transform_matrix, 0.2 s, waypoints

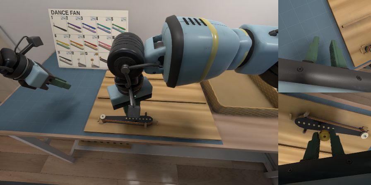R 421 41 94, 0 0 -100, -43 90 0, 22. L 507 301 122, 41 -30 -86, -58 -81 0, 24. Base. Camera 215 5 433, 65 4 -76, 6 -100 0
right matrix: -0.901 -0.433 0.001 0.421 -0.433 0.901 0.002 0.041 -0.002 0.001 -1.000 0.094; gripper: 0.022
left matrix: 0.702 -0.581 0.411 0.507 -0.500 -0.814 -0.296 0.301 0.507 0.002 -0.862 0.122; gripper: 0.024
base: 0.000 0.000 0.000

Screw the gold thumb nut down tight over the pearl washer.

right matrix: -0.822 -0.569 0.010 0.421 -0.569 0.822 0.003 0.075 -0.010 -0.003 -1.000 0.094; gripper: 0.017
left matrix: 0.702 -0.581 0.412 0.507 -0.500 -0.814 -0.296 0.301 0.507 0.002 -0.862 0.123
